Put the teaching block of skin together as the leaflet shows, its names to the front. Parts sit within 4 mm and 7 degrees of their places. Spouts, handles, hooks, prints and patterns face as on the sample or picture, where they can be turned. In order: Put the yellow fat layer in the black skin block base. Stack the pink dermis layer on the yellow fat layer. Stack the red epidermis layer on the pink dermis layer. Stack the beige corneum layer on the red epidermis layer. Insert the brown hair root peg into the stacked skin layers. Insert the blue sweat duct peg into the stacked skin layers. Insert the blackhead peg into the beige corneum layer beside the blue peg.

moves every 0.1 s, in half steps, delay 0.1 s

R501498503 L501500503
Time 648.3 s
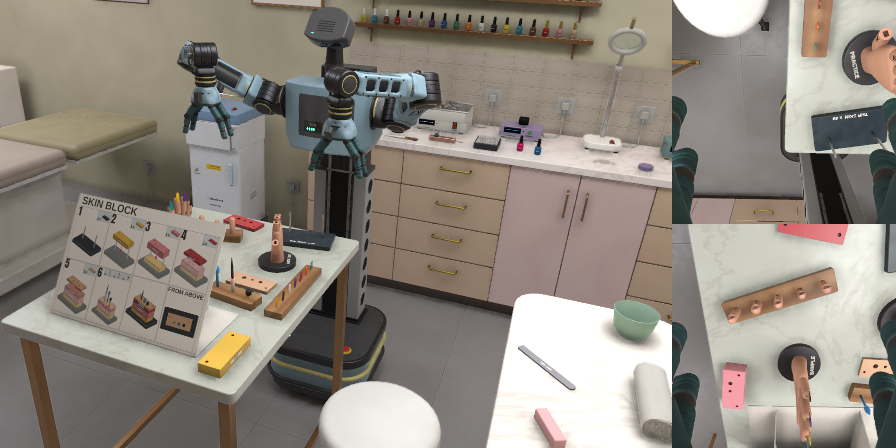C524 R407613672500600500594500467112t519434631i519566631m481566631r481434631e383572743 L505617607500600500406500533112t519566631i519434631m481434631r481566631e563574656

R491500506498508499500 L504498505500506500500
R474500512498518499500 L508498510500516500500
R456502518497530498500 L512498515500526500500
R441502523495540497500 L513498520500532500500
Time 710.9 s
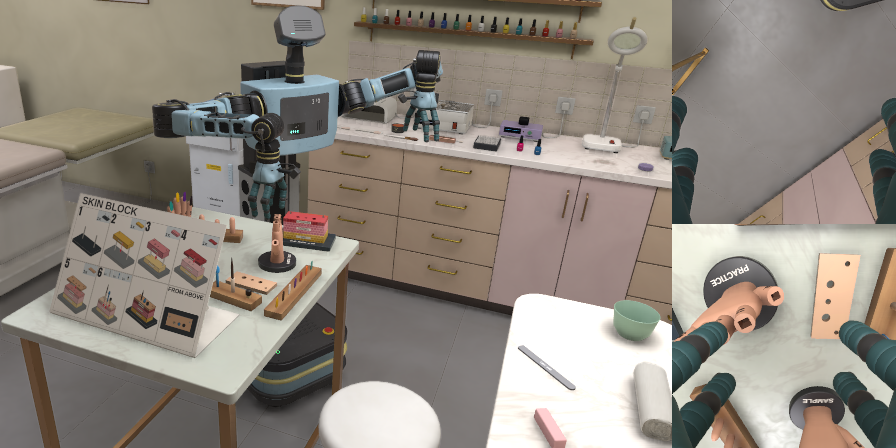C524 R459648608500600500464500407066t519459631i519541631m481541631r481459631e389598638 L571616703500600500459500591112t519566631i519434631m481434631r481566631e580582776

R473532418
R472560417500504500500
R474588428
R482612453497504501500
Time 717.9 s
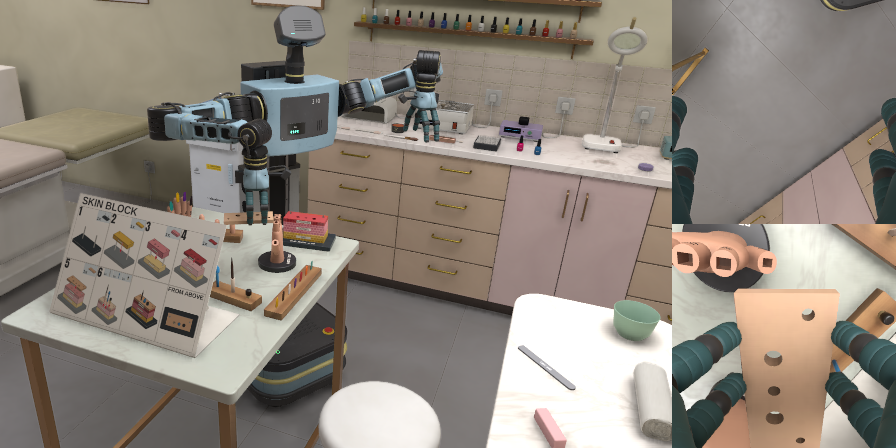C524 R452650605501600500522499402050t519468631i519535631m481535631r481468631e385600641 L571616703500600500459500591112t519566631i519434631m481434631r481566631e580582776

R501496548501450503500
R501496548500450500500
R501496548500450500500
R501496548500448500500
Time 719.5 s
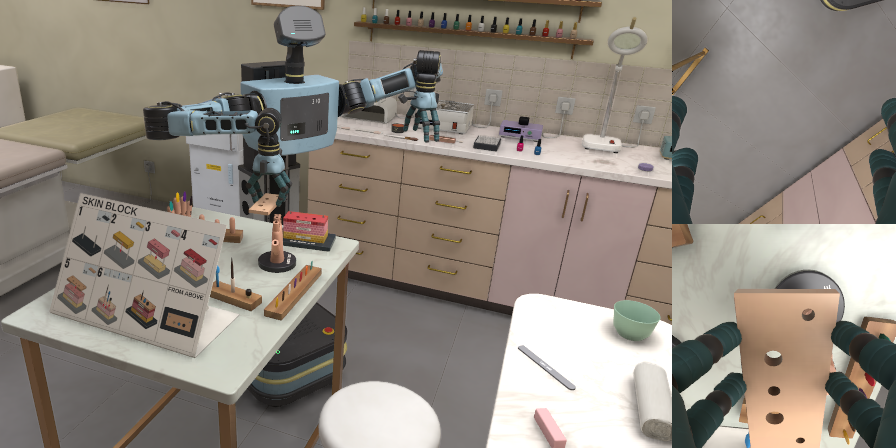C524 R458650634500600499598500482050t519468631i519535631m481535631r481468631e381601643 L571616703500600500459500591112t519566631i519434631m481434631r481566631e580582776

R521502541500450500500
R522502540500450500500t500511498m500482496
R523502538500448500500
R526502537500448500500
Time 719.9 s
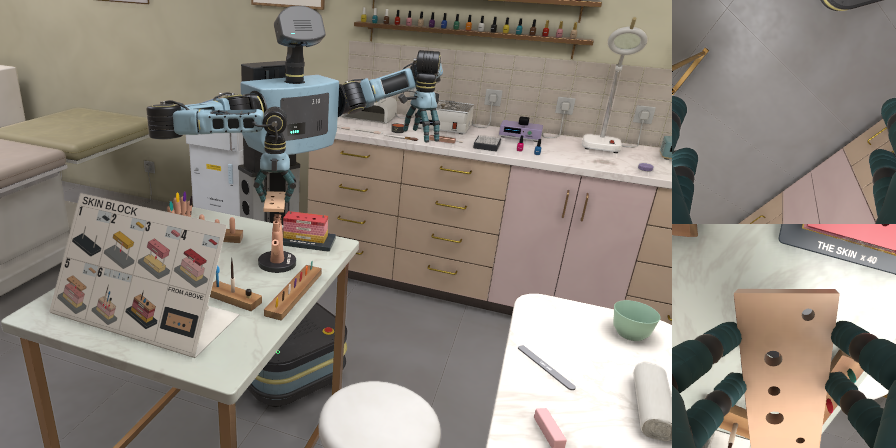C524 R461651640500600499599500510050t519468631i519535631m481534631r481468631e384600641 L571616703500600500459500591112t519566631i519434631m481434631r481566631e580582776

R526502537500448500500
R526504537500450500500
R526504537500450500500
R526506537500450500500
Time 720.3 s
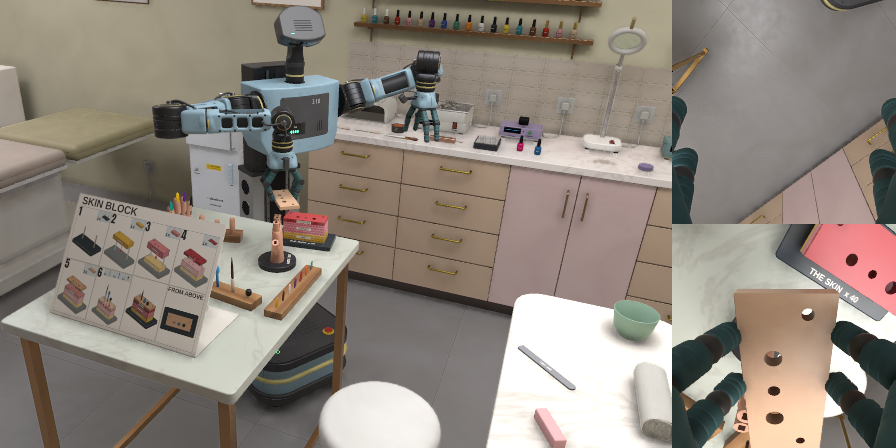C524 R466651646500600499592501539050t519468631i519535631m481534631r481468631e389598639 L571616703500600500459500591112t519566631i519434631m481434631r481566631e580582776

R525506536501450498500
R523510538501448498500e532488487
R522514537501448498500
R520518536500450500500
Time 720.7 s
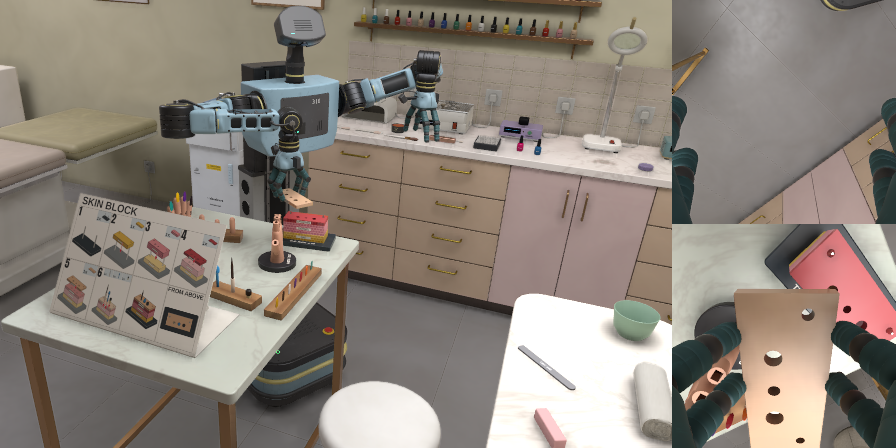C524 R470653651500600499577500564050t519468631i519535631m481534631r481468631e394597636 L571616703500600500459500591112t519566631i519434631m481434631r481566631e580582776

R519522533500450500500 L499500502
R516524531500450500500
R514528530501448498500
R513530529499448497500
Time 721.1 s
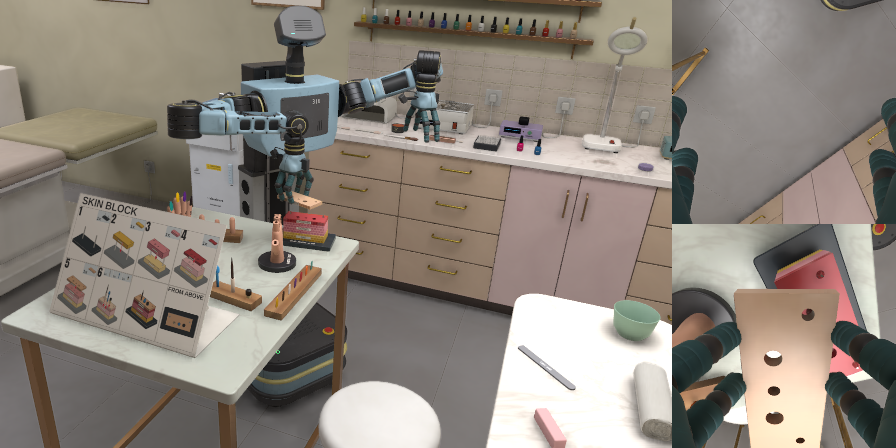C524 R473657657500600499556500583050t519468631i519535631m481534631r481468631e400597634 L571616703500600500459500591112t519566631i519434631m481434631r481566631e580582776

R511532528499450497500
R511532528498450499500
R510534525500452500500
R509538524500464500500
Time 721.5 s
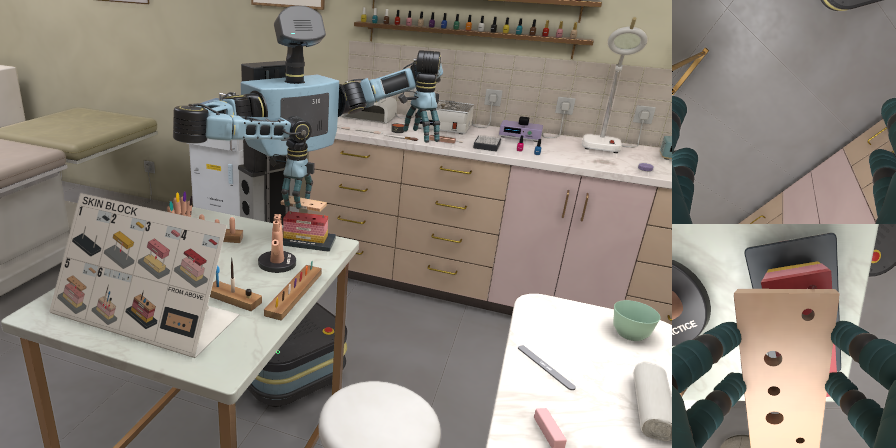C524 R476663661501600499526501596050t519468631i519535631m481534631r481468631e406599632 L571616703500600500459500591112t519566631i519434631m481434631r481566631e580582776

R506540520500478500500e521508492
R503530514
R500516507501496498500
hold
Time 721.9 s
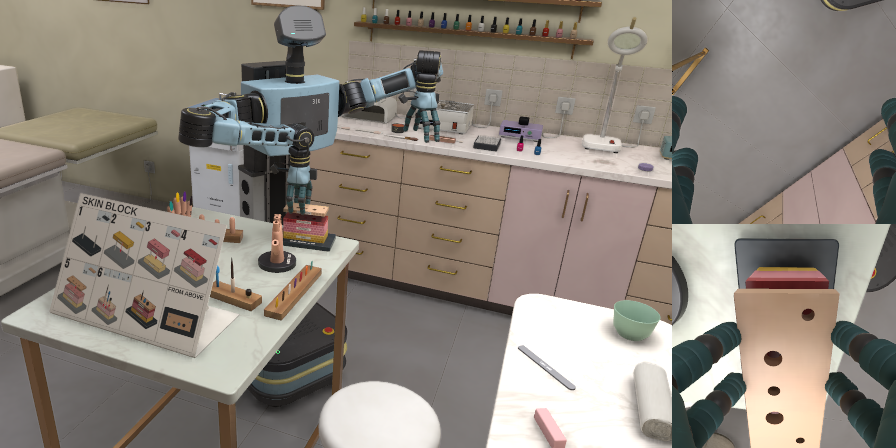C524 R477668664501600499517500599050t519468631i519535631m481534631r481468631e409600631 L571616703500600500459500591112t519566631i519434631m481434631r481566631e580582776

hold
hold
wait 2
R499502502498500499500
R499506502
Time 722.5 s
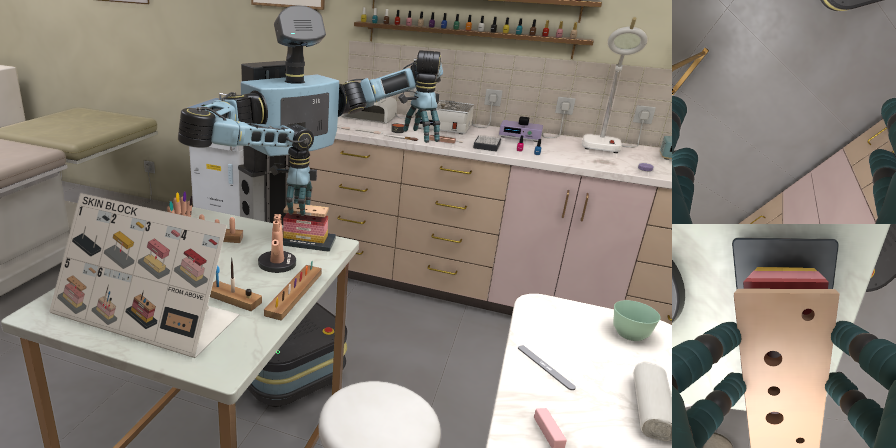C524 R477668664501600500516500599050t519468631i519535631m481534631r481468631e408600631 L571616703500600500459500591112t519566631i519434631m481434631r481566631e580582776

R497510501
R497512501
R497514501
R499514502
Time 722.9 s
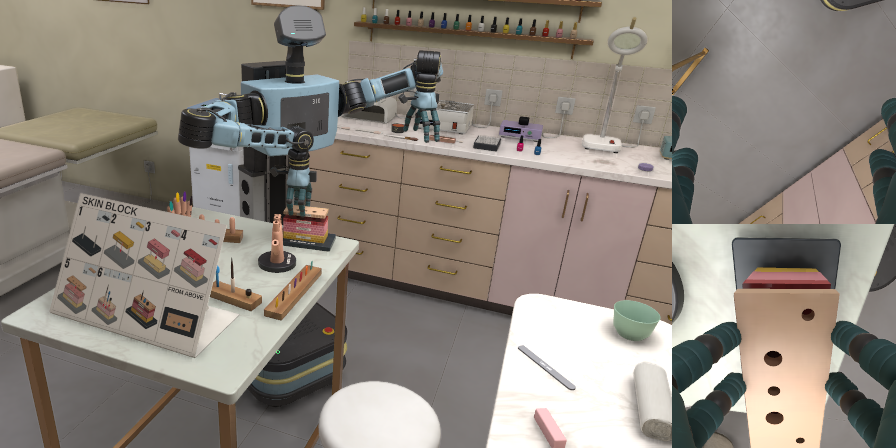C524 R477670664502600499516500599050t519468631i519535631m481534631r481468631e409601631 L571616703500600500459500591112t519566631i519434631m481434631r481566631e580582776

R499514502
R499514502
R499510502
R499506502
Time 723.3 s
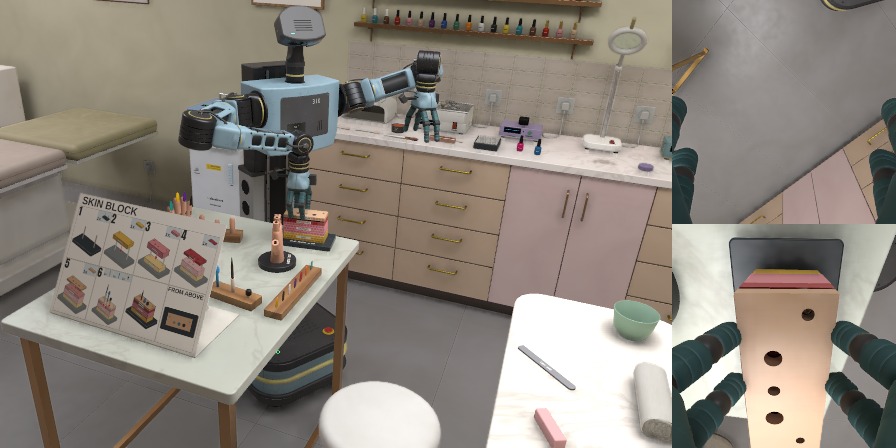C524 R477673664502600499516500599050t519468631i519535631m481534631r481468631e409602631 L571616703500600500459500591112t519566631i519434631m481434631r481566631e580582776

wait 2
Rt500508499i500486498m500486498r500513498
Rt500503500i500495500m500495500r500504500
Rt500499500i500501500m500501500r500499500
Rt500497500i500503500m500503500r500497500
R497502501t500495500i500505500m500505500r500495500
Rt500489500i500510500m500510500r500490500
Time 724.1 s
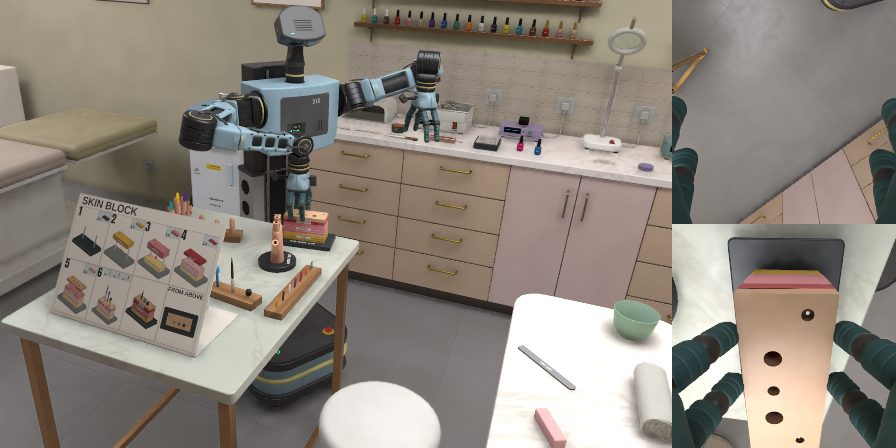C524 R477673664502600499516500599055t519465631i519537631m481537631r481465631e409602631 L571616703500600500459500591112t519566631i519434631m481434631r481566631e580582776

Rt500492500i500507500m500507500r500492500
Ri500503500m500503500r500495500
hold
hold
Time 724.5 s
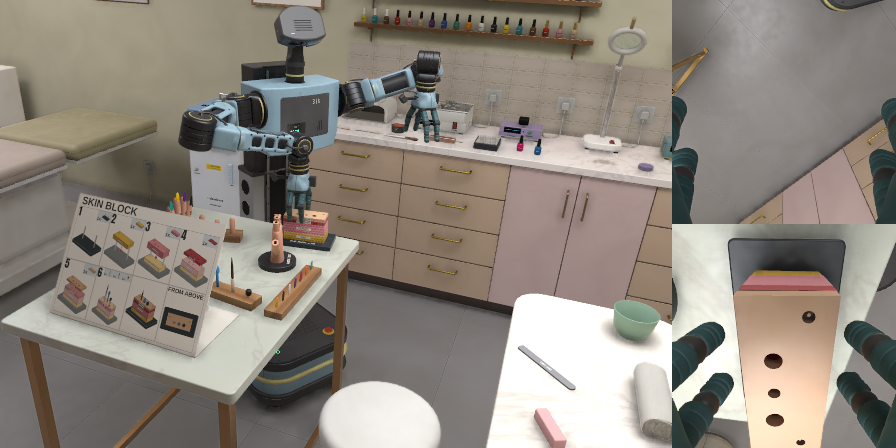C524 R477674664502600499516500599071t519457631i519544631m481543631r481457631e409602631 L571616703500600500459500591112t519566631i519434631m481434631r481566631e580582776

R500480500499500502500t500512500i500488500m500488500r500512500
R498460496
R495436478t500512500i500488500m500488500r500511500
R491422457t500512500i500488500m500488500r500512500
R485412429t500512500i500488500m500488500r500512500
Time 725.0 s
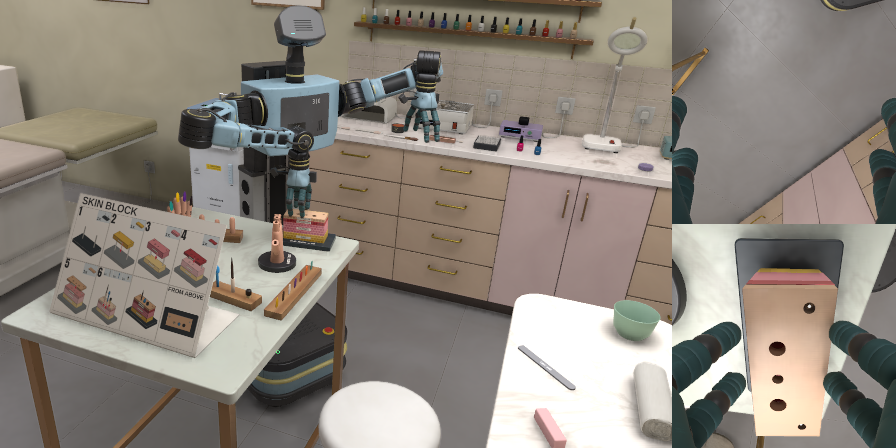C524 R477668663501600499517501599049t519468631i519533631m481533631r481467631e408600631 L571616703500600500459500591112t519566631i519434631m481434631r481566631e580582776

R480410410t500511500i500488500m500488500r500512500
R474414394t500504499i500493498m500493498r500507498
R468424384t500512496i500481493m500481493r500519493
R459442376t500503500i500495499m500495499r500506499
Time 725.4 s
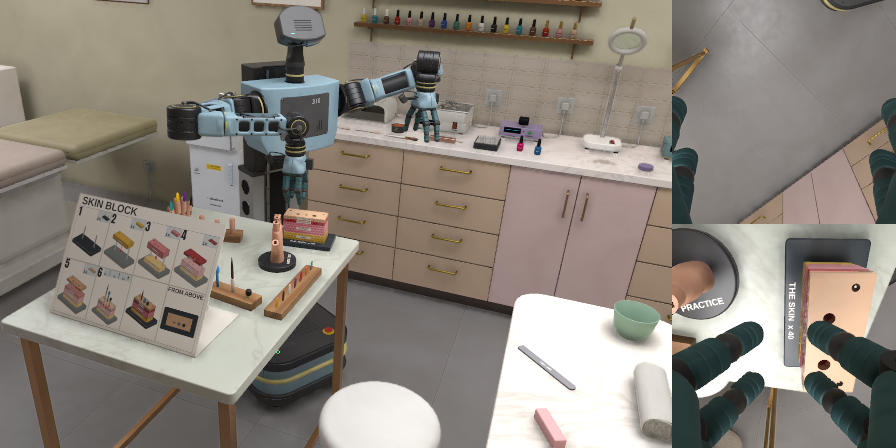C524 R474654650501600499516501599024t519481631i519521631m481520631r481480631e398597634 L571616703500600500459500591112t519566631i519434631m481434631r481566631e580582776

R451462371499500502500t500509498i500487496m500487496r500513496e459498521
R446486368t500495502i500506503m500506503r500493503
R444504366i500506503
R447516366
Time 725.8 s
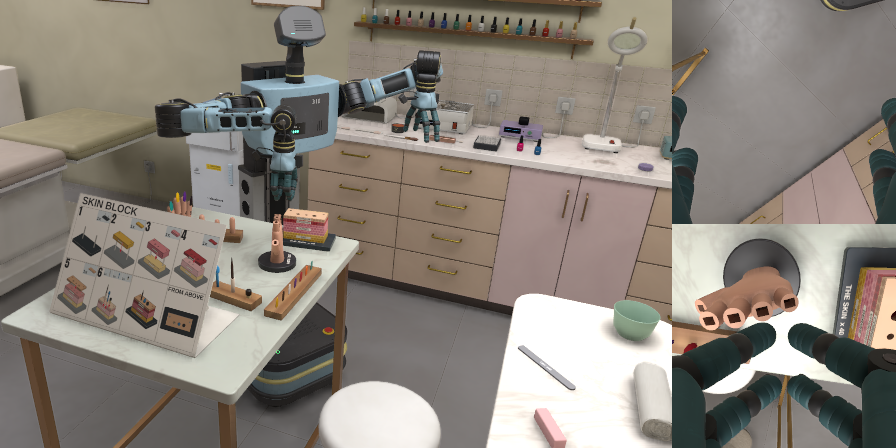C524 R467647629501600500516500599006t519488629i519510628m481510628r481491628e390597638 L571616703500600500459500591112t519566631i519434631m481434631r481566631e580582776

R448522364t500498501
R450526363498500503500m500502501
R452530365
R453536367
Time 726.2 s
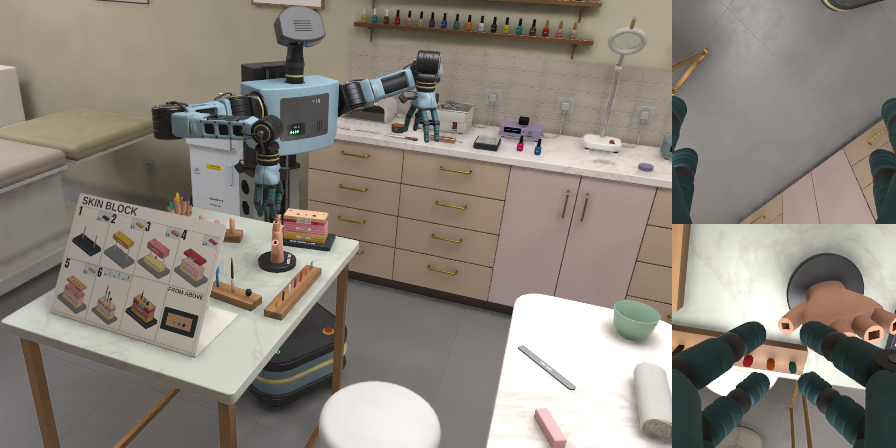C524 R459650607501600501516499599019t519482631i519517631m481517631r481482631e389599639 L571616703500600500459500591112t519566631i519434631m481434631r481566631e580582776

R453544370
R451552378e537502483
R451556390
R458550413
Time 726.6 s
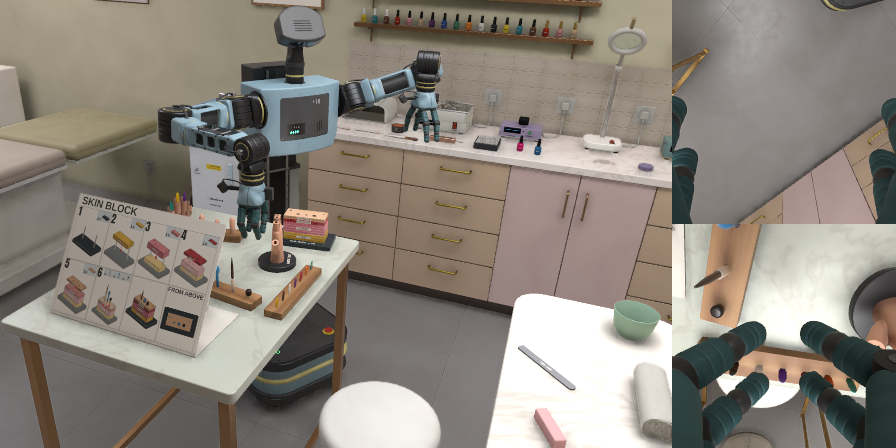C524 R451656586500600501516499599019t519482631i519518631m481518631r481482631e394600636 L571616703500600500459500591112t519566631i519434631m481434631r481566631e580582776

R467538435
R480524464
R490512482
hold
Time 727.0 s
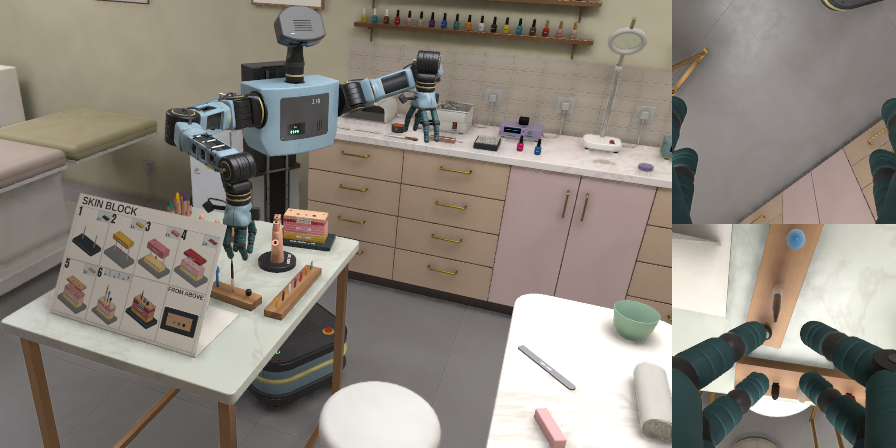C524 R446663573500600501516499599019t519482631i519518631m481518631r481482631e399601634 L571616703500600500459500591112t519566631i519434631m481434631r481566631e580582776

hold
hold
hold
R500514504
R500530504
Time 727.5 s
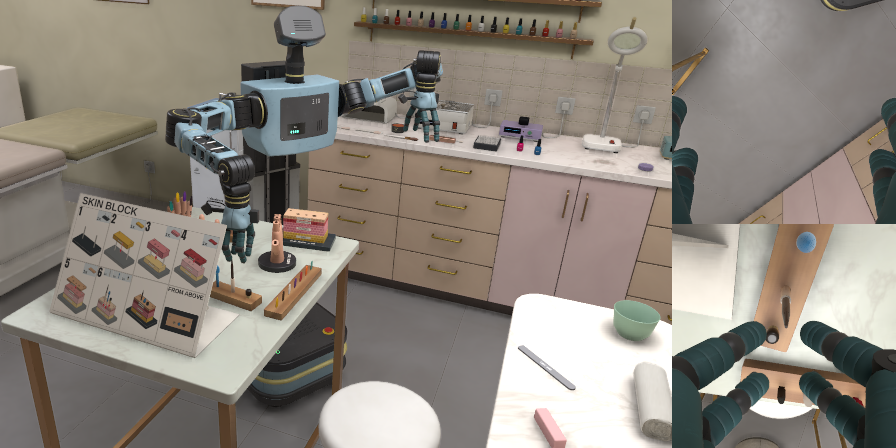C524 R445664572500600499516501599019t519482631i519518631m481518631r481482631e399602634 L571616703500600500459500591112t519566631i519434631m481434631r481566631e580582776

R500552504500502500500
R499566502
R499564502
R498550503500500500500
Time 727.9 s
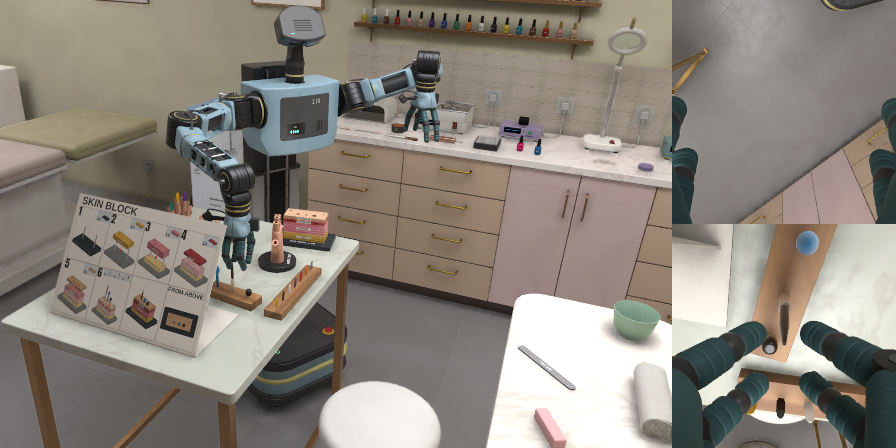C524 R445671572500600500517500599019t519482631i519518631m481518631r481482631e400604633 L571616703500600500459500591112t519566631i519434631m481434631r481566631e580582776

R500530504
hold
hold
hold
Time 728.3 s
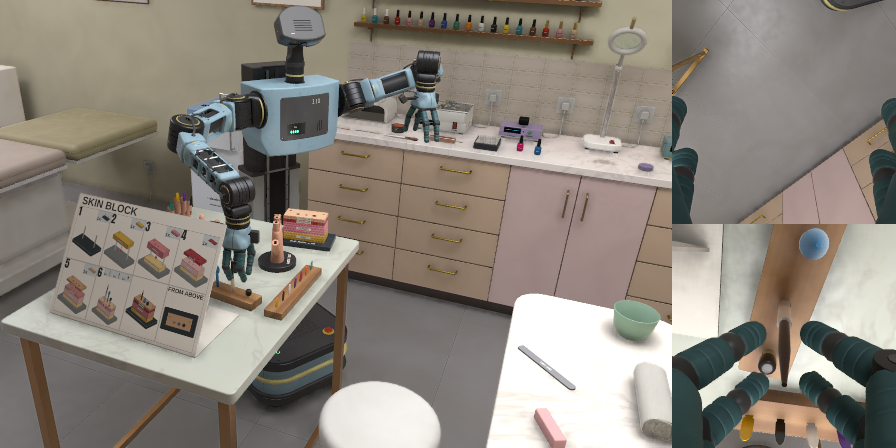C524 R445678573500600500517500599019t519482631i519518631m481518631r481482631e400606633 L571616703500600500459500591112t519566631i519434631m481434631r481566631e580582776

hold
Rt500506500i500495500m500494500r500505500
hold
R502498501t500506500i500495500
Rt500506500i500495500m500494500r500505500
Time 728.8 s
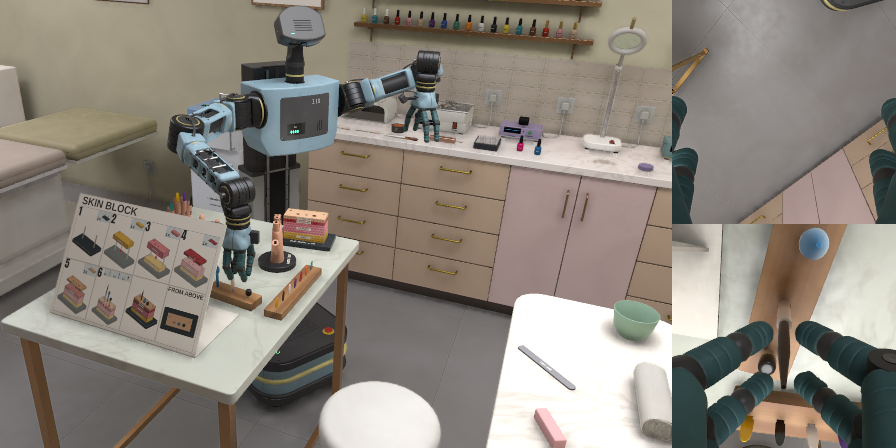C524 R445678573500600500517500599011t519487631i519514631m481514631r481486631e400606633 L571616703500600500459500591112t519566631i519434631m481434631r481566631e580582776

Rt500506500i500495500m500494500r500505500
Rt500506500i500495500m500494500r500505500
Rt500500499i500500499m500494500r500505500
Ri500500499r500505500
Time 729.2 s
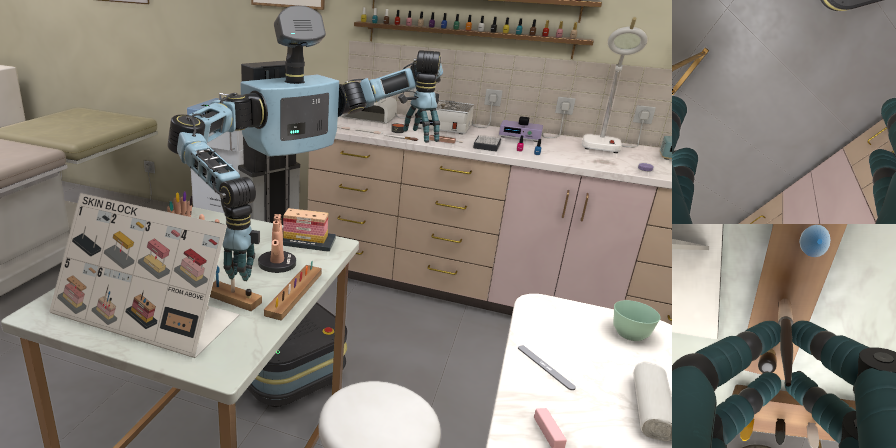C524 R446678572500600500517500599003t519492632i519511632m481507631r481491631e401606633 L571616703500600500459500591112t519566631i519434631m481434631r481566631e580582776

Rt500503499i500497499m500499499r500501500
Rt500508498i500490497m500493496r500507497
Rt500512496i500484494m500486492r500513493
Rt500513494i500480491m500482491r500517491
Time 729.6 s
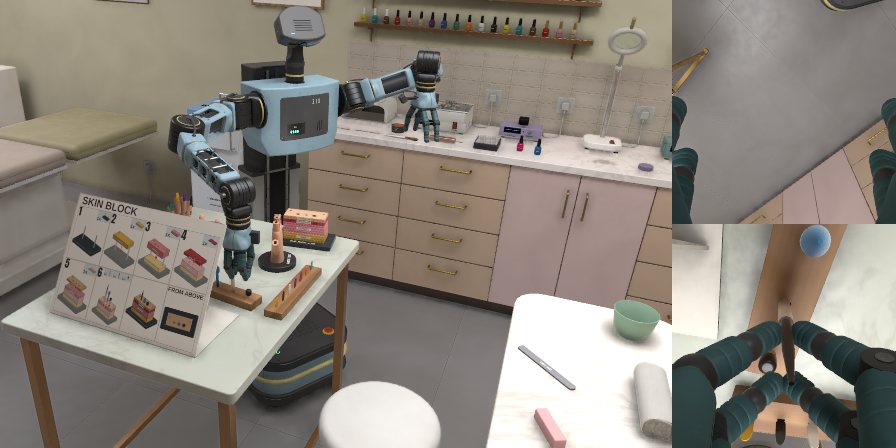C524 R446678572500600500517500599002t519493631i519511631m481505631r481493631e401606633 L571616703500600500459500591112t519566631i519434631m481434631r481566631e580582776

Ri500480490m500483491r500516491
Rt500510495i500483492m500486493r500513493
Rt500507497i500488495m500492496r500508496
Rt500505498i500490496m500493497r500506497
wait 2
R498486503
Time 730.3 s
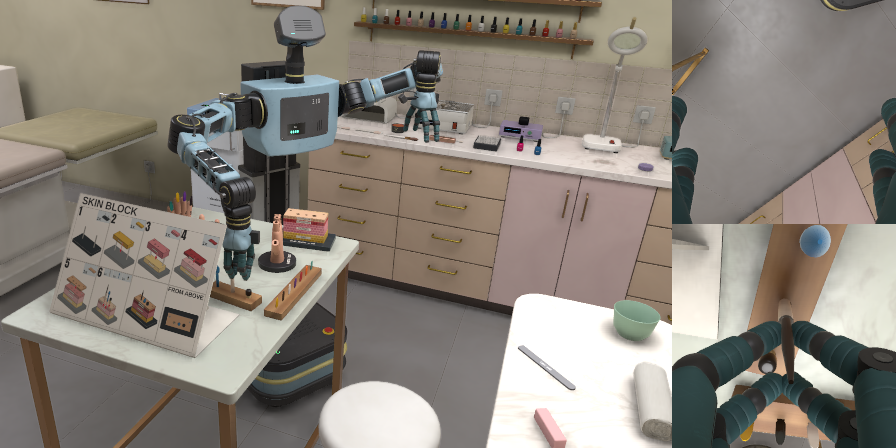C524 R445678572500600500517500599001t519493631i519510631m481505631r481493631e401606633 L571616703500600500459500591112t519566631i519434631m481434631r481566631e580582776

R498468503
R501454510
R504448524
R507446549
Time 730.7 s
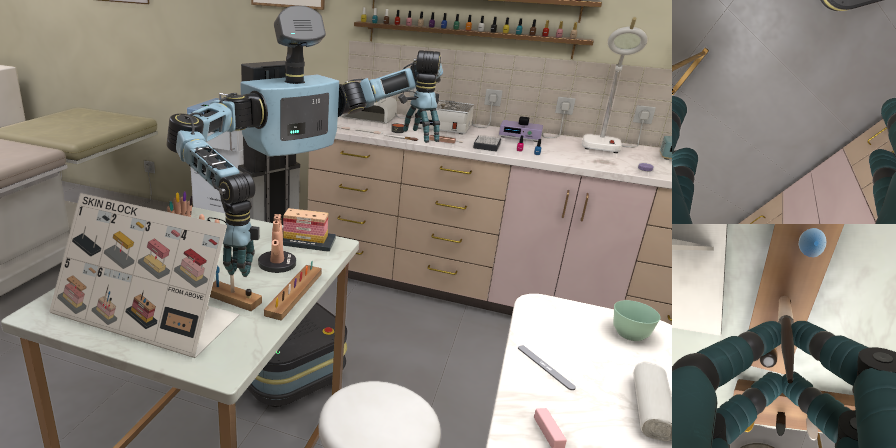C524 R445673573500600500517500599001t519493631i519510631m481505631r481493631e399604634 L571616703500600500459500591112t519566631i519434631m481434631r481566631e580582776

R512444580
R515442606t500508497i500488495m500491496r500509496
R516440625t500509496i500486494m500490495r500510495
R516440634t500510496i500485493m500488494r500512494
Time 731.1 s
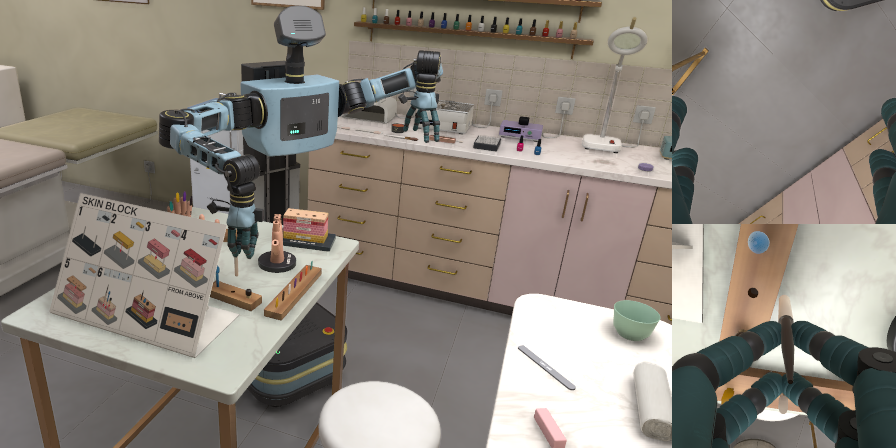C524 R447665583500600499517501599001t519493631i519510631m481505631r481493631e392603637 L571616703500600500459500591112t519566631i519434631m481434631r481566631e580582776

R515442639t500511495i500483492m500486493r500514493
R513448642503502499500t500512494i500481491m500485492r500515492
R513450642i500480490m500484491r500516492
R518456645
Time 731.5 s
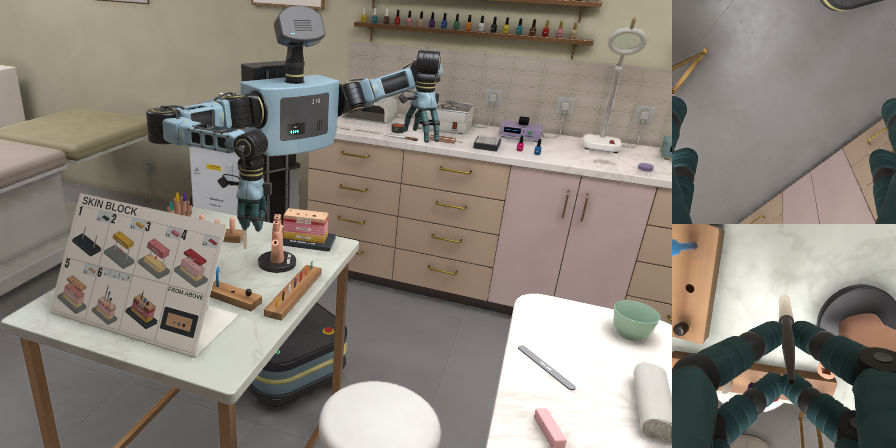C524 R450656605500600498517502598000t519494631i519510631m481504630r481493630e383603642 L571616703500600500459500591112t519566631i519434631m481434631r481566631e580582776

R528464644
R545476641e514484492
R562488635
R576498627
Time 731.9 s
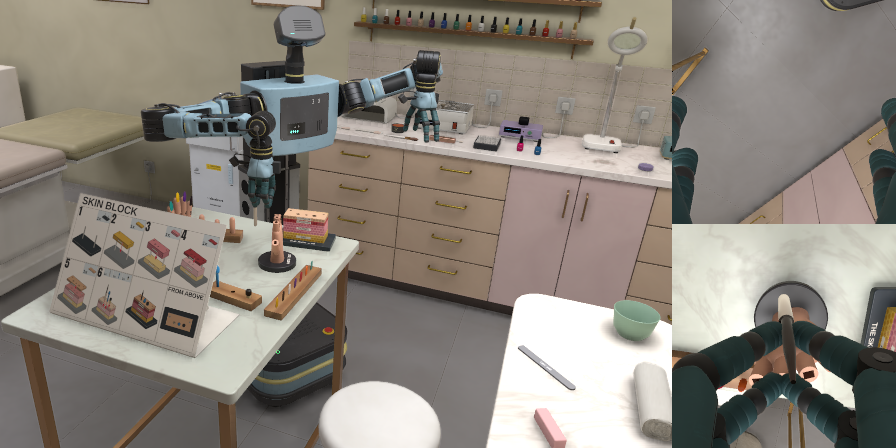C524 R454650627500600498518502598000t519494631i519510631m481504630r481493630e380602645 L571616703500600500459500591112t519566631i519434631m481434631r481566631e580582776

R586504624
R592508618503502499500
R591512611e618466451
R582516595
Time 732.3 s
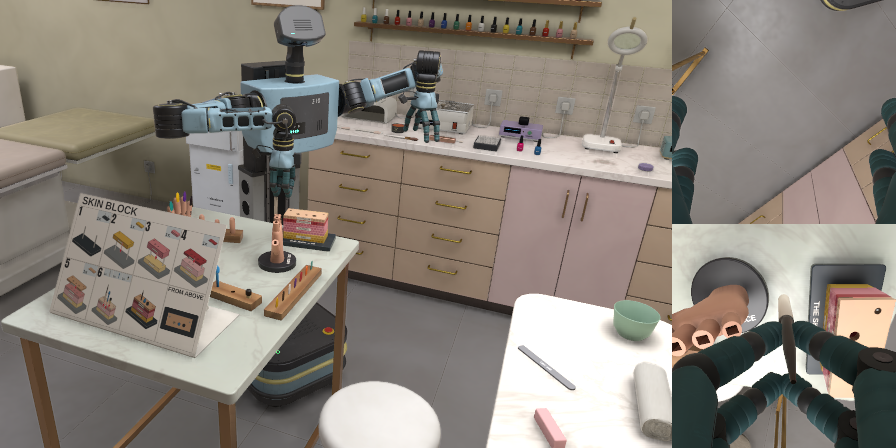C524 R468650647499600498518502598000t519494631i519510631m481504630r481493630e392597637 L571616703500600500459500591112t519566631i519434631m481434631r481566631e580582776

R564518575
R542516550
R523510528
hold
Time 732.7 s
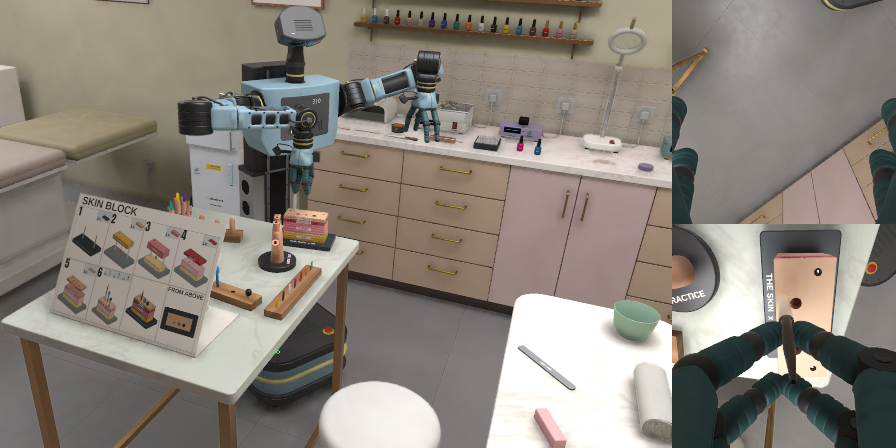C524 R479652660499600499519501598000t519494631i519510631m481504630r481493630e409594632 L571616703500600500459500591112t519566631i519434631m481434631r481566631e580582776

Rt500508497i500485493m500489495r500511495
R499500502t500505498i500490496m500494497r500506497
hold
hold
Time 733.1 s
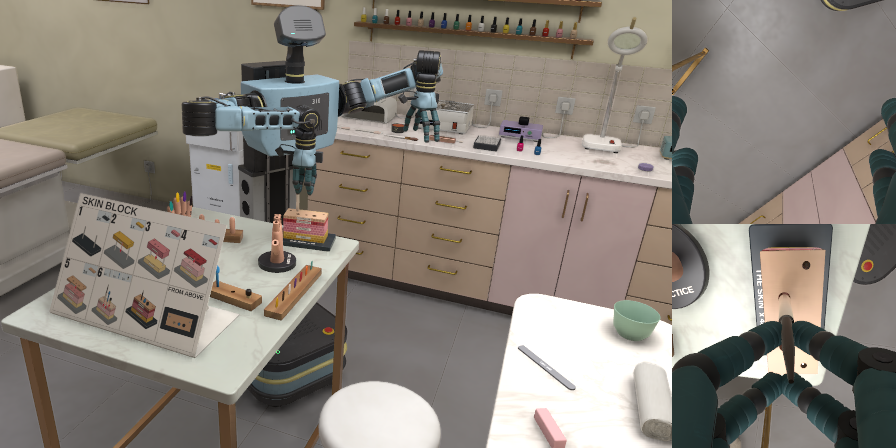C524 R481653661500600499519501598001t519493631i519510631m481504631r481493630e411594631 L571616703500600500459500591112t519566631i519434631m481434631r481566631e580582776

hold
R497500501
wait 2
R498502499
R499506497503500499500
R499510497504500500500
R498514499
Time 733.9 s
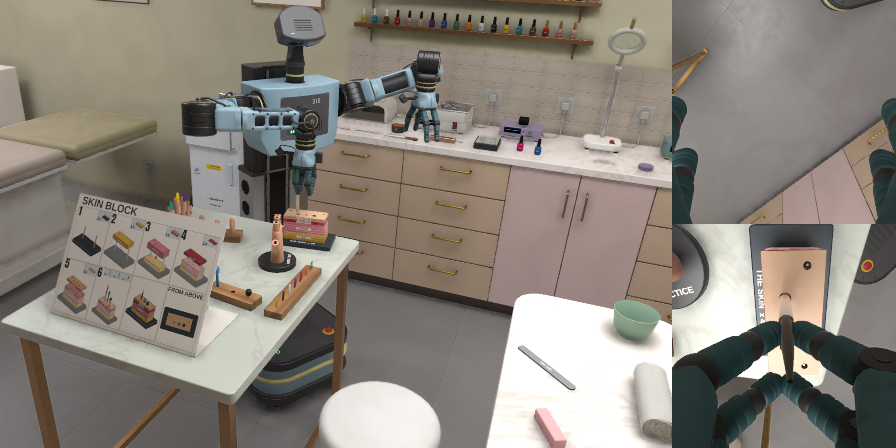C524 R481654661500600500519500598001t519493631i519510631m481505630r481492630e410594631 L571616703500600500459500591112t519566631i519434631m481434631r481566631e580582776

R498514499
R497514501
R499514502
R499514502
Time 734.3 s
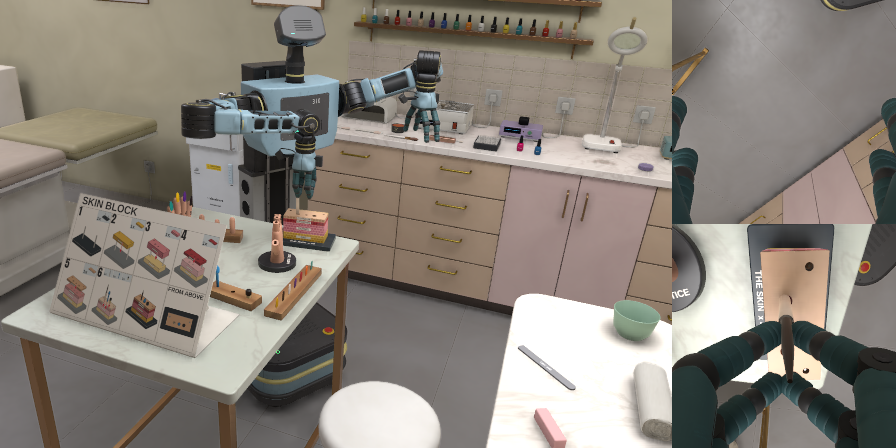C524 R481656661500600502519498598001t519493631i519510631m481505630r481492630e410595631 L571616703500600500459500591112t519566631i519434631m481434631r481566631e580582776

R499514502
R497514501
R497514501
R497514501
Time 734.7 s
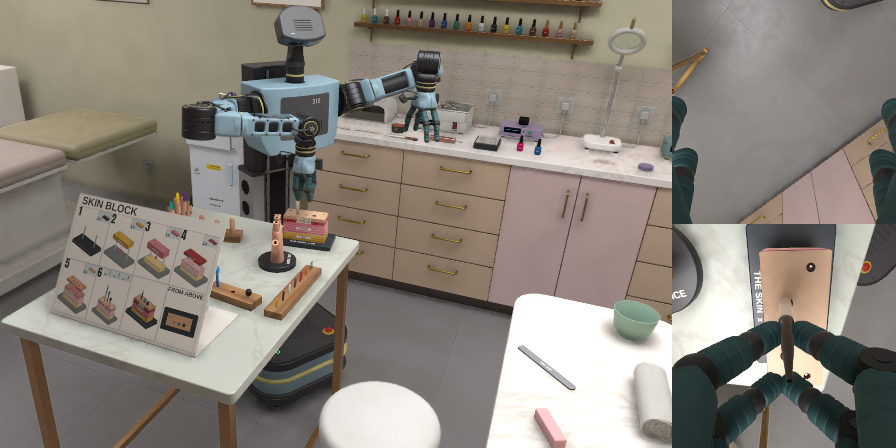C524 R481658661500600502519498598001t519493631i519510631m481505630r481492630e410596631 L571616703500600500459500591112t519566631i519434631m481434631r481566631e580582776

R499514502
R499514502
R499514502
R499514502
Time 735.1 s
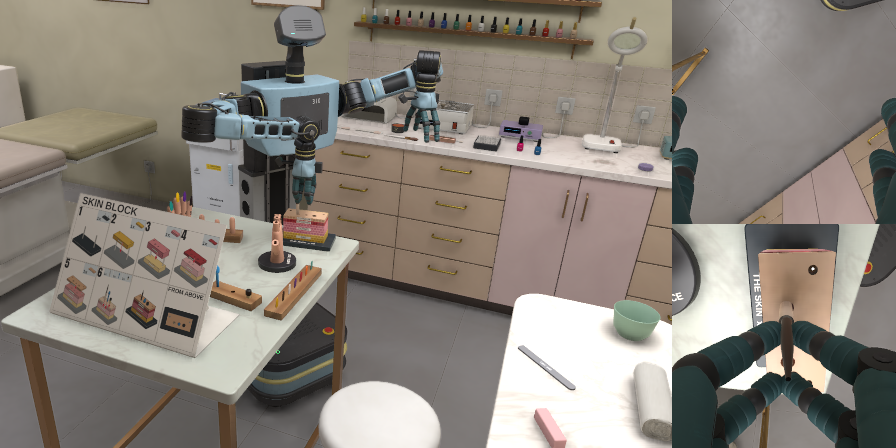C524 R481661661500600502519498598001t519493631i519510631m481505630r481492630e411598631 L571616703500600500459500591112t519566631i519434631m481434631r481566631e580582776

R499516502
R499516502
R497514501
R497514501
